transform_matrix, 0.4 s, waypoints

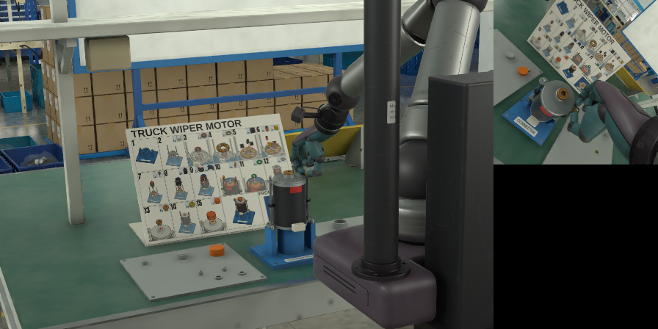R 561 -28 176, 0 -1 -100, 98 18 0, 6, tips 18 32 107, 18 62 108, 7 43 73, -10 40 63, -22 40 57. Base. Camera -1074 771 662, 90 -36 -24, -38 -93 -3
matrix: -0.184 0.983 0.004 0.561 0.983 0.184 -0.007 -0.028 -0.007 0.003 -1.000 0.176; gripper: 0.006; thumb: 0.018 0.032 0.107; index: 0.018 0.062 0.108; middle: 0.007 0.043 0.073; ring: -0.010 0.040 0.063; little: -0.022 0.040 0.057
base: 0.000 0.000 0.000

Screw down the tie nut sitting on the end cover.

matrix: -0.792 0.610 0.009 0.564 0.610 0.792 0.010 -0.030 0.000 0.014 -1.000 0.178; gripper: 0.003; thumb: 0.018 0.034 0.107; index: 0.018 0.059 0.108; middle: 0.007 0.043 0.075; ring: -0.010 0.040 0.066; little: -0.021 0.039 0.059
